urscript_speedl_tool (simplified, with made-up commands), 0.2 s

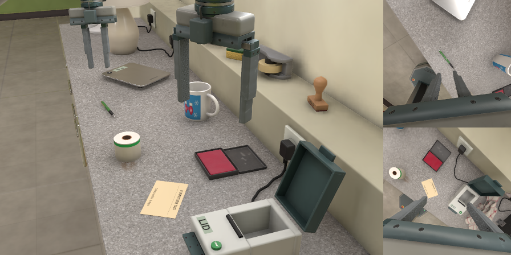R 34 315 690, 0 100 0, 76 0 -64, 128. L -285 418 1221, 5 98 -19, 100 -5 -1, 38. Camera 575, -1 46 89, 100 1 0

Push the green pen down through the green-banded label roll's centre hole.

right: speedl(in_tool([0.000, 0.000, 0.000, 0.00, 0.00, 0.00]), a=5)
right: rq_move(0)
left: speedl(in_tool([0.096, -0.017, 0.138, -0.07, -0.18, -0.72]), a=5)
left: rq_move(180)
